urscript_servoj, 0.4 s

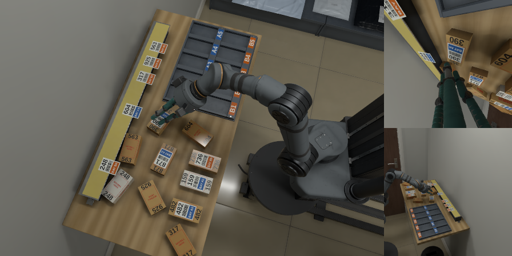R joints -37 69 19 101 42 50 -12, 678 -15 31, 67 25 -70, -66 -24 -71, 26. Torso joints 606. Camera 516 374 1028, 3 -34 -94, -99 -10 0
servoj([-0.6450, 1.1983, 0.3297, 1.7615, 0.7363, 0.8754, -0.2023])
rq_move(203)
set_torso([0.606])

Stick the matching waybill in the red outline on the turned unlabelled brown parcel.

servoj([-0.7602, 1.1870, 0.3256, 1.8002, 0.8261, 0.4898, 0.2052])
